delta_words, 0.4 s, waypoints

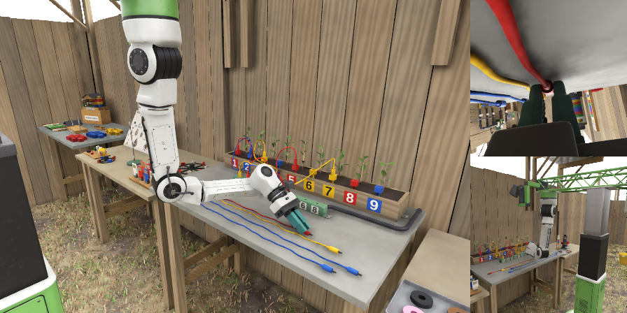R 220 518 826, 57 61 -55, 69 0 72, 12. Base. Camera 538, 0 30 95, 100 2 0

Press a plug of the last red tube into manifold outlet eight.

R up 7 tipaway 1 tipleft 1 close 12 B500500500
